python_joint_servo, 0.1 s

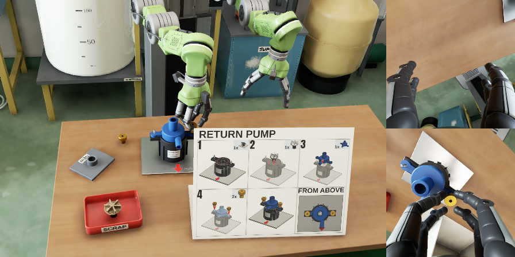R joints -1 16 66 31 62 -149 -51, 596 -183 999, 0 0 -100, -41 91 1, 11, tips 19 -13 146, 18 14 147, -18 13 146, -18 -14 146. L joints -9 -9 85 39 67 -148 127, 521 102 986, 2 -11 -99, -57 -82 8, 126, tips 18 74 147, 18 -74 147, -18 -74 147, -18 74 147. Torso joints 726. Base. Camera 1517 -556 1833, -70 29 -65, 33 94 5
right.servo_j([-0.026, 0.287, 1.150, 0.542, 1.075, -2.608, -0.889])
right.gripper.move(0.011)
right.move_thumb(0.019, -0.013, 0.146)
right.move_index(0.018, 0.014, 0.147)
right.move_middle(-0.018, 0.013, 0.146)
right.move_ring(-0.018, -0.014, 0.146)
left.servo_j([-0.155, -0.153, 1.484, 0.678, 1.163, -2.580, 2.219])
left.gripper.move(0.126)
left.move_thumb(0.018, 0.074, 0.147)
left.move_index(0.018, -0.074, 0.147)
left.move_middle(-0.018, -0.074, 0.147)
left.move_ring(-0.018, 0.074, 0.147)
torso.move(0.726)
base.move(0.000, 0.000, 0.000)

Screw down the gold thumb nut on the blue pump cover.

right.servo_j([-0.030, 0.281, 1.158, 0.536, 1.057, -2.595, -1.423])
right.move_thumb(0.019, -0.014, 0.147)
right.move_index(0.018, 0.014, 0.146)
right.move_middle(-0.018, 0.014, 0.146)
right.move_ring(-0.018, -0.015, 0.147)
left.servo_j([-0.155, -0.152, 1.472, 0.692, 1.170, -2.588, 2.226])
